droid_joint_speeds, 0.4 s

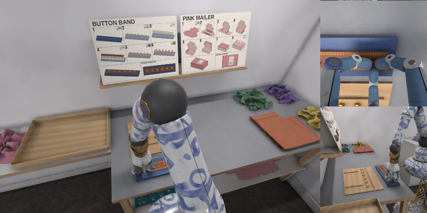R joints -17 30 2 127 -3 23 -37, 396 117 33, -1 0 -100, 51 86 -1, 7, tips 0 -12 133, 10 5 133, -10 6 133. Torso joints 496. Base. Head -15 41. Camera 21 130 768, 73 -19 -66, -26 -97 0

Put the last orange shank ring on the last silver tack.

[0.00, 0.03, 0.00, 0.00, 0.00, -0.03, 0.00, 1.00, 0.000, -0.005, 0.003, 0.007, 0.003, 0.004, -0.007, 0.003, 0.004, 0.000, 0.000, 0.000, 0.000, 0.00, 0.00]
